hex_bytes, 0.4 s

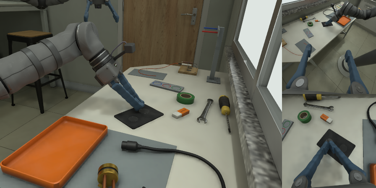R 8 295 570, 64 77 -2, -3 0 -100, 0. L -173 86 993, 25 61 -76, -96 2 -30, 124. Camera 318, 2 41 91, 100 -5 0

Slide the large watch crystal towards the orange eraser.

7D6800835800800800FFC800800800800800800000
